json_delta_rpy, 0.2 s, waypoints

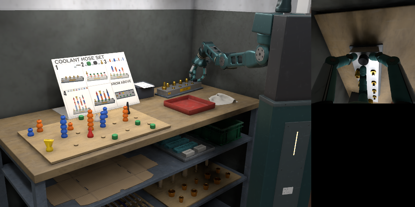R 765 96 62, 11 17 -98, -99 8 -10, 35, tips 0 -26 153, 22 13 152, -22 13 152. Base. Camera -1182 781 548, 93 -20 -31, -21 -98 2

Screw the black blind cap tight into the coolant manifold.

{"arm": {"position": {"x": -0.2, "y": 0.1, "z": -0.2}, "rotation": {"roll": 0.2, "pitch": 0.0, "yaw": 1.5}, "grip": 0.24, "thumb": {"thumb_x": 0.0, "thumb_y": 0.3, "thumb_z": 0.0}, "index": {"index_x": 0.0, "index_y": 0.3, "index_z": -0.1}, "middle": {"middle_x": -0.2, "middle_y": 0.0, "middle_z": 0.0}}, "base": {"forward": 0.1, "left": 0.0, "turn_left": 0.0}}
